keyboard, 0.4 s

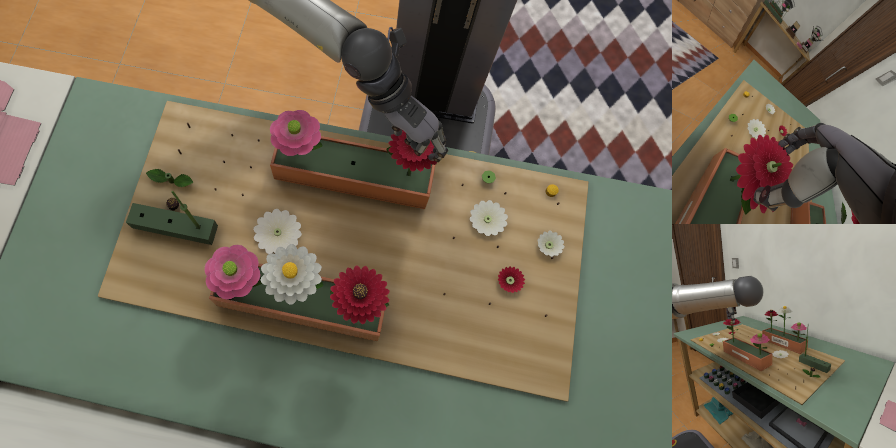R 119 880 443, 0 100 0, 82 0 -57, 57, tips 12 5 105, 20 75 106, 5 75 105, -9 35 51. Base. Camera 1859, -1 95 32, 100 1 0

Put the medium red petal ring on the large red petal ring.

> z4 thumb 0 -6 0 index -1 4 0 middle 0 3 0
